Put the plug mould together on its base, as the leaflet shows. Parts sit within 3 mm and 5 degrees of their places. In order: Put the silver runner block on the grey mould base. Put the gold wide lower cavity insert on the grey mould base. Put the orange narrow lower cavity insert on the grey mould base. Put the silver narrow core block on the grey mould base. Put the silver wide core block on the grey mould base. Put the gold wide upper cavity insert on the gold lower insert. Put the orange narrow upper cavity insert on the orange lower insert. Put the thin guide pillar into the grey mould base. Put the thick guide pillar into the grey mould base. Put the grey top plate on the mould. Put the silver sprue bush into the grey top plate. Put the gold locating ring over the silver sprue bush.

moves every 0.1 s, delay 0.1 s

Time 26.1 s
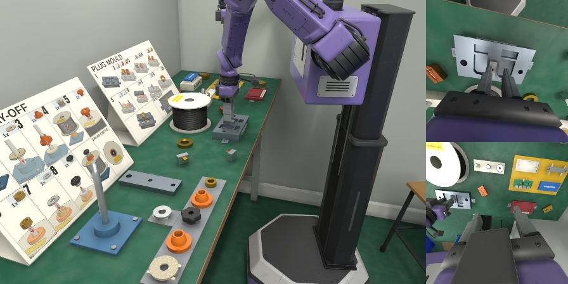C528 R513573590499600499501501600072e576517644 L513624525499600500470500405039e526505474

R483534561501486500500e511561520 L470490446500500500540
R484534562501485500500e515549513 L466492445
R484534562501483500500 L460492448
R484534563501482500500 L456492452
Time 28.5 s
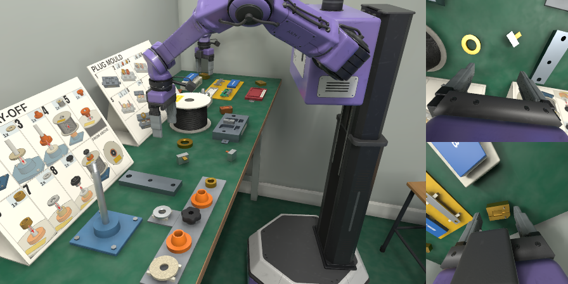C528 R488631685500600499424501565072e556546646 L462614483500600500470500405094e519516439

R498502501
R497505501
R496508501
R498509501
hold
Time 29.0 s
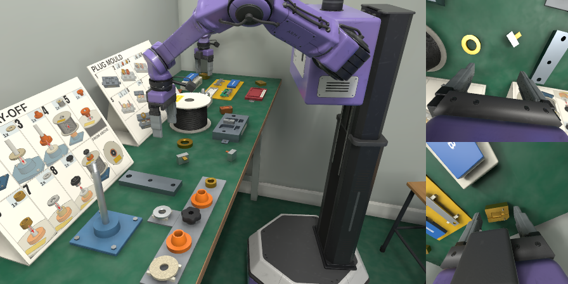C528 R487632686500600499424500565072e555547646 L462614483500600500470500405094e519516439

hold
R500501500
R500500500500500500460
R500500500500500500460
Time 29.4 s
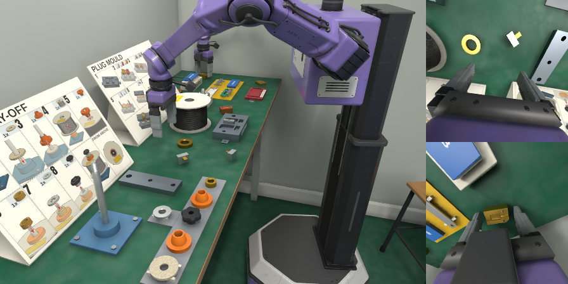C528 R487634686500600499424500565072e554548645 L462614483500600500470500405094e519516439

R500500500500500500460
R500500500500500500490
R500499500500500500490
R500495500500500500490
R499489500
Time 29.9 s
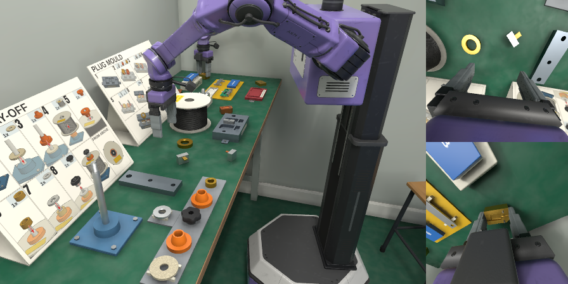C528 R487634686500600499424501565050e554548645 L462614483500600500470500405094e519516439

R499478500
R500469499
R500468499
R501475499
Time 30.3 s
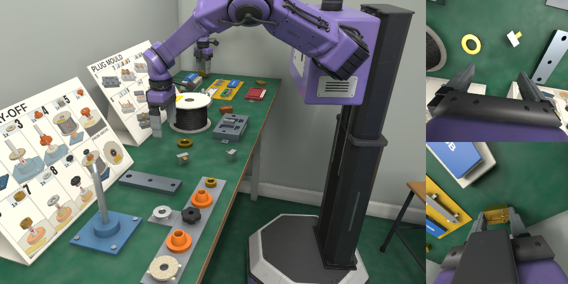C528 R487629686500600499424500565050e555546646 L462614484500600500470500405094e519516439

R501486500
hold
hold
hold
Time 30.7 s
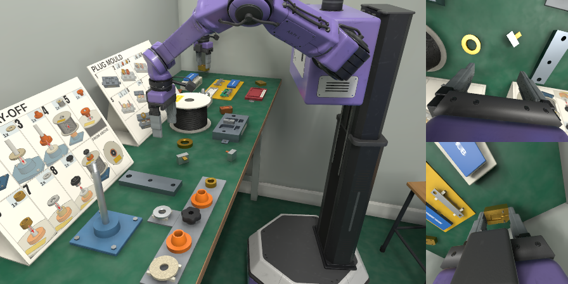C528 R487623686500600499424501565050e557543646 L462614483500600500470500405094e519516439

hold
hold
R500498499
hold
R500497499
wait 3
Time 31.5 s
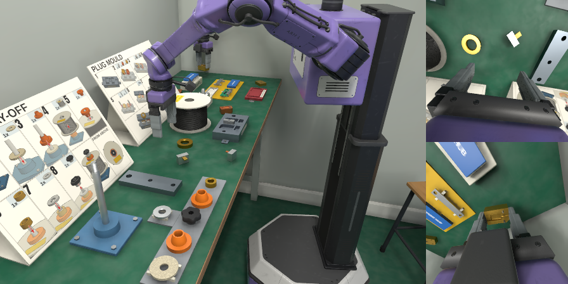C528 R487622686500600499424501565050e557543646 L462614483500600500470500405094e519516439

R502495495
R505491488e515498507
R511490473500499500500
R517491457500498500500
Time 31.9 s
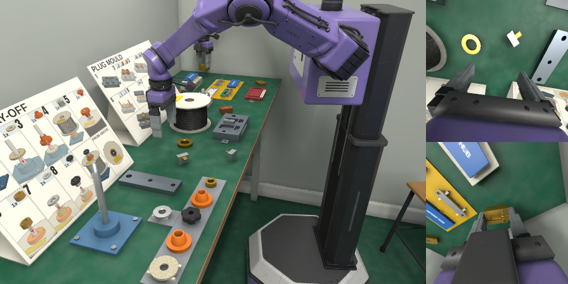C528 R487621684500600499424500565050e559543647 L461614484500600500470500405094e519516439

R522495442500497500500
R525498433499497500500
R524499430499496500500
R523499430499496500500
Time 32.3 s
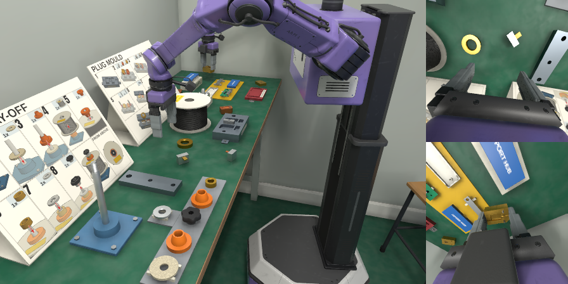C528 R494620665500600500422500563050e573544652 L462614483500600500470500405094e519516439

R522497430499495500500
R521497429499495499500
R519497429499495499500
R518498429499494499500
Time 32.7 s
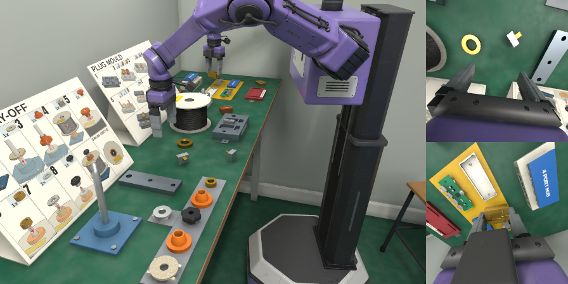C528 R501619642499600500419500558050e583550654 L462614483500600500470500405094e519516439

R516498429499494500500
R515498429499494500500
R515498429500494500500
R514499429500494499500e469474494
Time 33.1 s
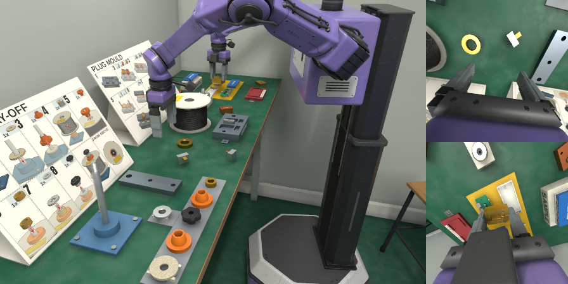C528 R506619618499600499415500553050e582549653 L462614483500600500470500405094e519516439

R512499428500494499500
R511500428499494499500
R510500428499494500500
R510500429499494500500
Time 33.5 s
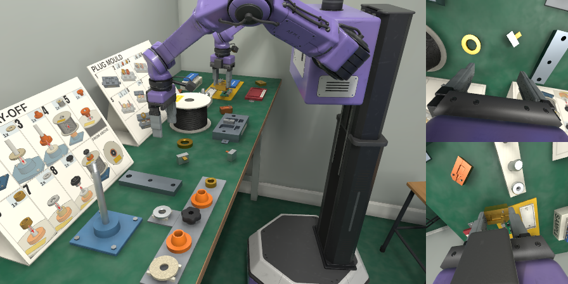C528 R509619595500600500412500547050e569539650 L462614483500600500470500405094e519516439

R509500429499494500500e444472465
R508499428499494499500e443476458
R505499426499494499500e444481451
R504500425499495499500e446484444
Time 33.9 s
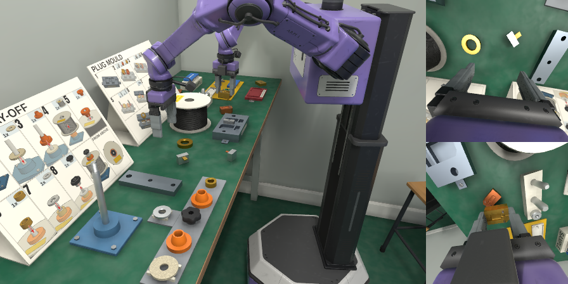C528 R512619571500600500409500541050e551528639 L462614483500600500470500405094e519516439

R503500425499495500500e450488440
R503500425499495500500e455491438
R503500426499496500500e461495436
R502501427499496500500e467500436
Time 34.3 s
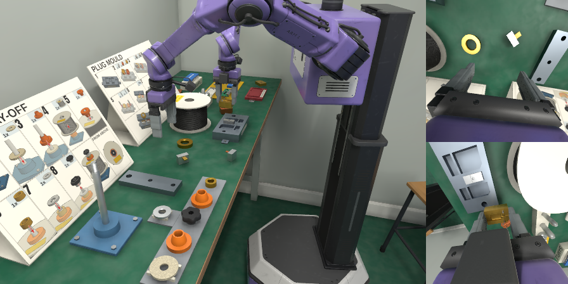C528 R512619547500600500406500535050e533523620 L462614483500600500470500405094e519516439

R500502432499497500500
R499504440498497500500
R499509458
R499512475
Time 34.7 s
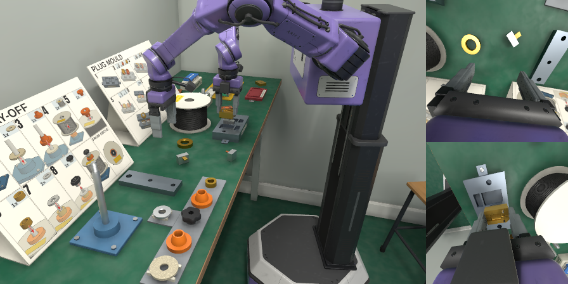C528 R511620525500600500405500532050e523523599 L462614483500600500470500405094e519516439

R500510490
hold
hold
hold
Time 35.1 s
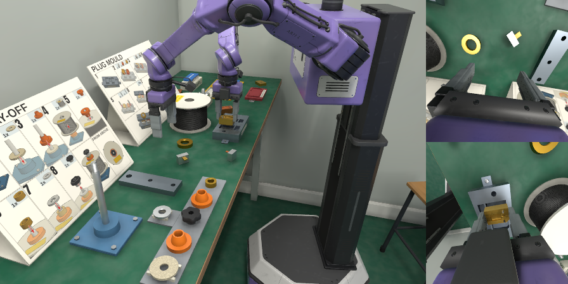C528 R511623521500600498405500531050e521526593 L462614483500600500470500405094e519516439

hold
R500502499
R499505498
R499508499
R499509499501499500500e496509498
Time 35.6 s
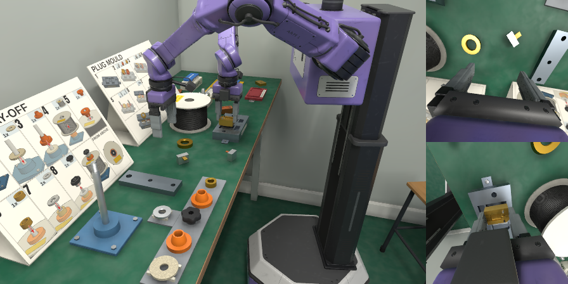C528 R511624520500600498405500531050e520526593 L462614483500600500470500405094e519516439

R500510500e496509498
R500511500e497509498
R500510500
R500509500
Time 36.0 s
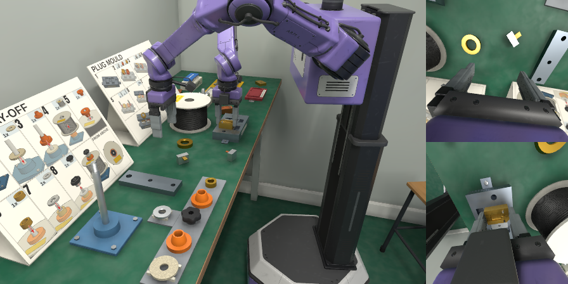C528 R511628520500600499405500531050e519529592 L462614483500600500470500405094e519516439

hold
hold
hold
R500503500500500500514
R500503500500500500508
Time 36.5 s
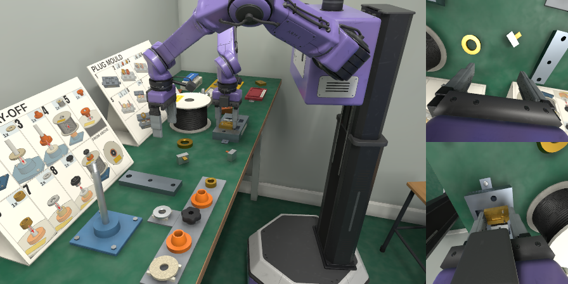C528 R511629520500600499405500531050e519530591 L462614483500600500470500405094e519516439

hold
hold
R501499500
R501494500
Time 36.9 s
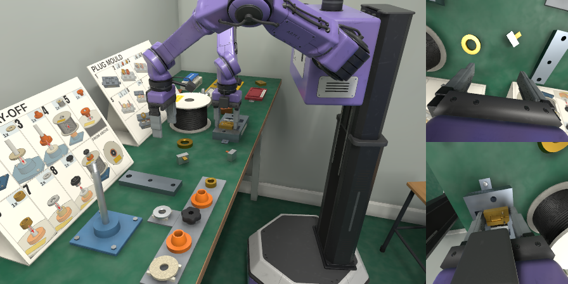C528 R511630520500600499405500531058e519531591 L462614483500600500470500405094e519516439

R502489501
R505484506499499500500
R511483515500497500514
R518486529500493500500e511488531
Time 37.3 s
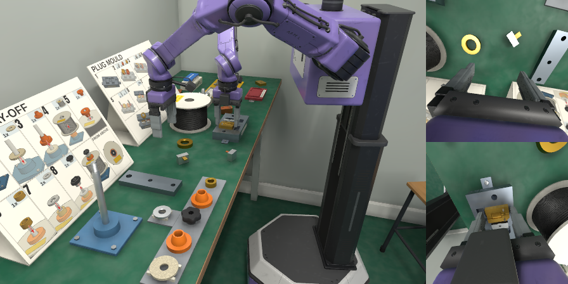C528 R512627521500600499405500530058e520528592 L462614483500600500470500405094e519516439

R524491543500489500500e515491542
R524496553500484500500e519496554
R521498559500481500500e524500559
R512500561501479500500e529506561
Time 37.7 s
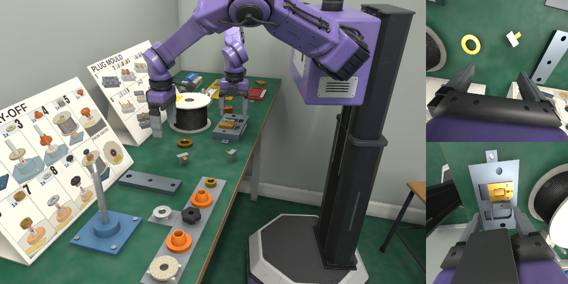C528 R518624533500600498402500520072e524525605 L462614483500600500470500405094e519516439

R503502561501478499500e533511561
R490504560501479499500e536515556
R481507558501481499500e536518550
R477513551501485500500
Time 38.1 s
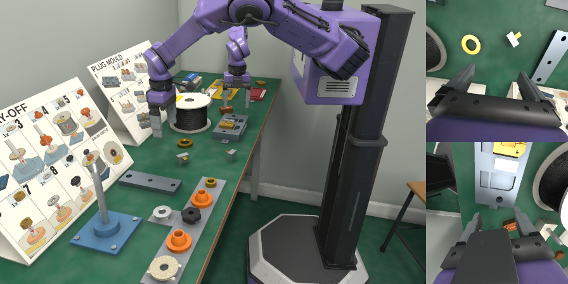C528 R521624553500600498400500495072e535528626 L462614483500600500470500405094e519516439

R478518541501488500500
R484519527501492500500
R491517514
R496511505
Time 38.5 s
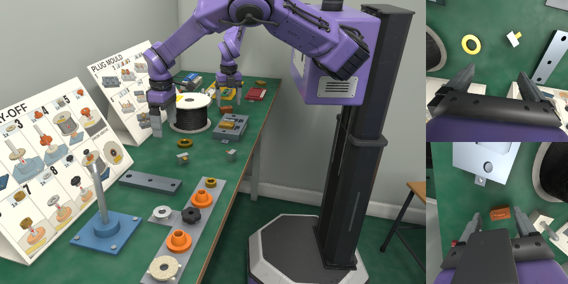C528 R514629568501600499402501480072e543534636 L462614483500600500470500405094e519516439

R499506501
hold
hold
hold
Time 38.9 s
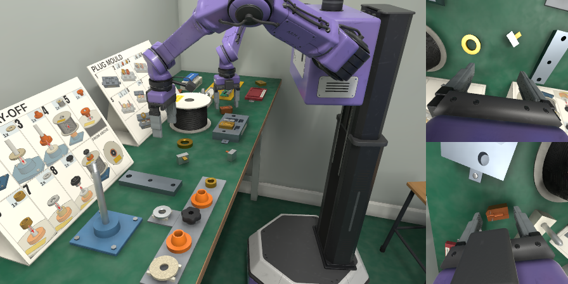C528 R513632569501600499402501478072e543535636 L462614483500600500470500405094e519516439

R500502501500499500500
R499505501
R499507501
R500507500
hold
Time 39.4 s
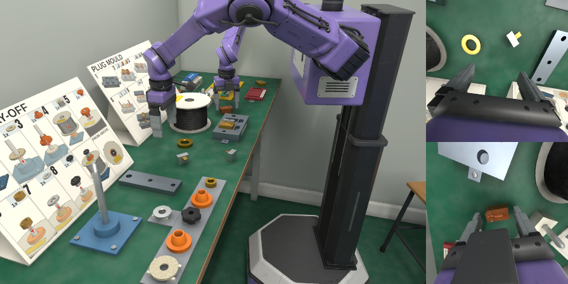C528 R512633569501600499403501478072e543536636 L462614483500600500470500405094e519516439

hold
hold
R500500500500500500460
R500500500500500500460
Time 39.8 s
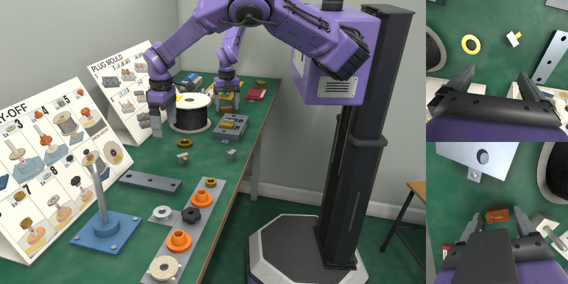C528 R513634569501600499403501478071e542536636 L462614483500600500470500405094e519516439

R500500500500500500460
R500500500500500500490
R500499500500500500490
R500495500500500500490
R500489500
R500478500
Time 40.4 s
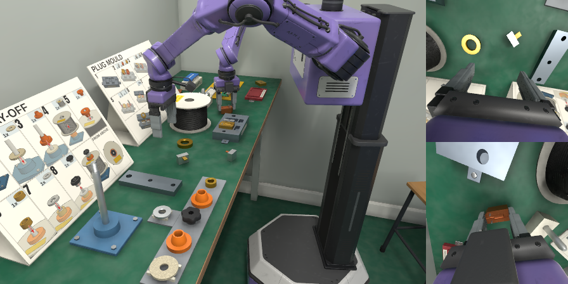C528 R513633569501600499403501478050e542536636 L462614483500600500470500405094e519516439

R501470500e511489505
R501469499e510489505
R501475499e507492503
R501486499
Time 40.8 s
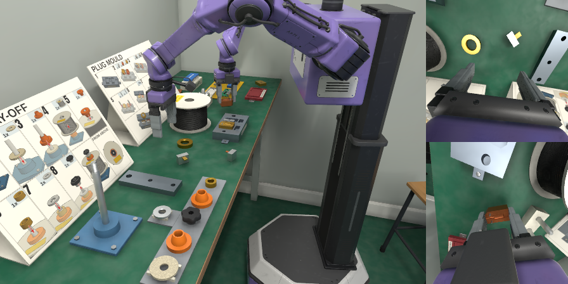C528 R513625569501600499403500478050e545533637 L462614483500600500470500405094e519516439

hold
R500498500
hold
hold
hold
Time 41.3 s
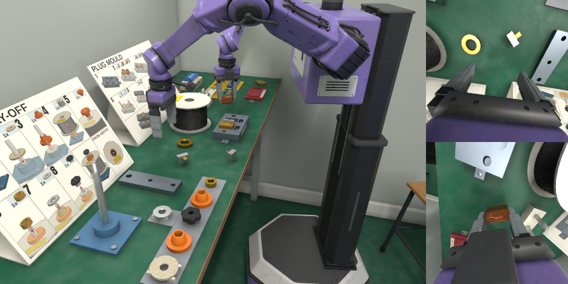C528 R513622569501600499403501478050e546532638 L462614483500600500470500405094e519516439

R500496497501495500500
R501494493501489500500
R501492486500477501500
R502493479500467500500
R502495476500459500500e485503488
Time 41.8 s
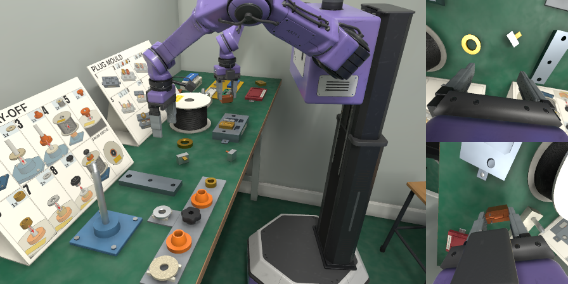C528 R513621567501600500406501467050e545531636 L462614483500600500470500405094e519516439

R502498476500455500500
R502499478499454500500
R503499480499453500500
R503499481499453500500e487508490
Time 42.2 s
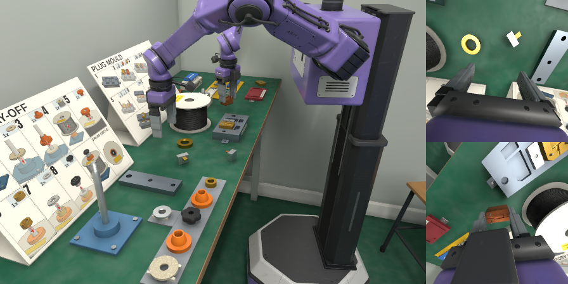C528 R513620559501600500433501426050e540532632 L462614483500600500470500405094e519516439

R502500481500453501500e487509490
R502500482500453501500e488510491
R502500482500453501500e489510490
R502499482499453500500
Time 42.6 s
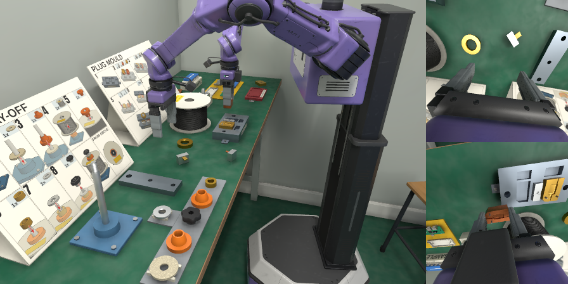C528 R514620553500600501482501402050e535534628 L462614483500600500470500405094e519516439

R502499482499453500500
R502499482500453500500
R502499481500453500500e488510488
R502500480500453500500e488512487
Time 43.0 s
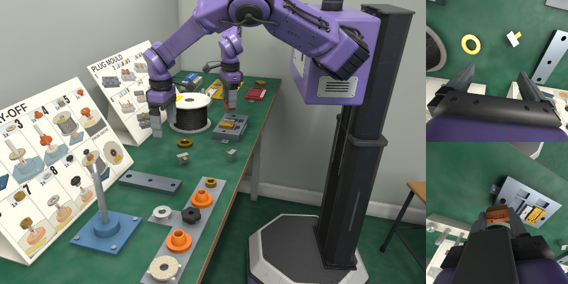C528 R514620547500600500537500407050e531537625 L462614483500600500470500405094e519516439

R503501479499453500500e488514486
R503504478499454500500e488513484
R503506478500457500500e487514482
R502509483500467500500
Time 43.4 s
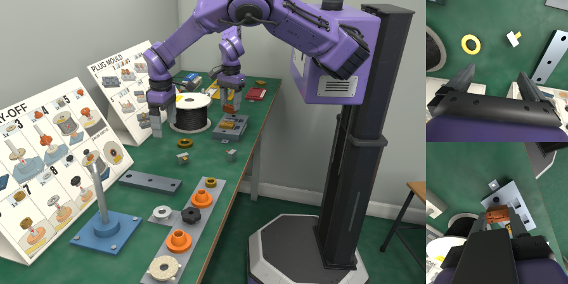C528 R515621540500600500580500440050e527541620 L462614483500600500470500405094e519516439

R501509490500478500500
R501507496499488500500
hold
hold
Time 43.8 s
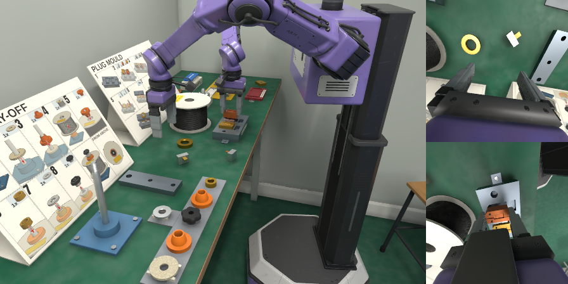C528 R516624535500600500595500468050e524545616 L462614483500600500470500405094e519516439

hold
hold
R500502500
R500504500
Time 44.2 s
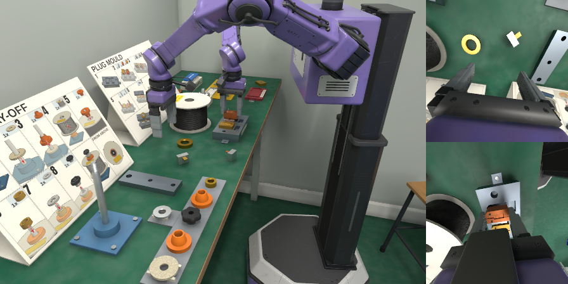C528 R516624535500600500595500470050e524546616 L462614483500600500470500405094e519516439

R501506499500501500500
R501506499
R500507499
R500509500
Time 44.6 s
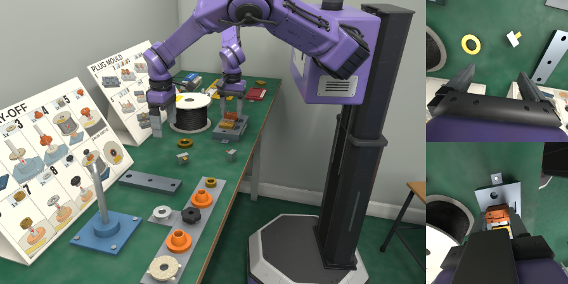C528 R516626535500600500595500469050e524546616 L462614483500600500470500405094e519516439

R500509500
R500508500
R500504500
hold
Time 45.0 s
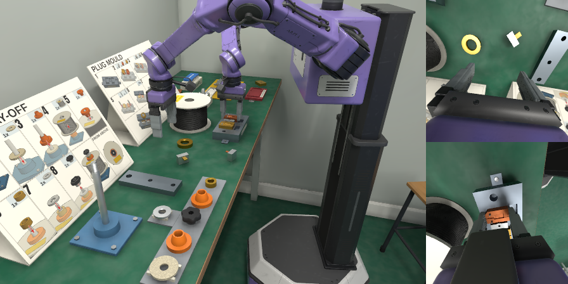C528 R516629535500600500595500469050e524548615 L462614483500600500470500405094e519516439

hold
hold
R500502500500500500514
R500502500500500500508
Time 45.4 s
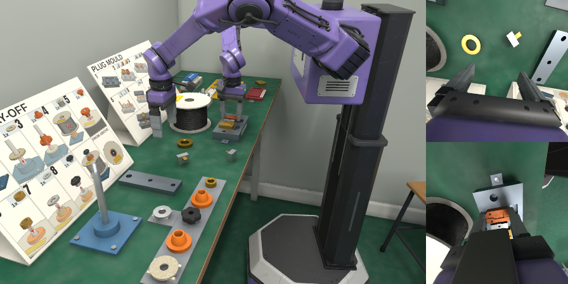C528 R516629535500600500595500469050e524548615 L462614483500600500470500405094e519516439

hold
hold
R500499500 L501500500500500500460
R501493500 L506501499500501500460
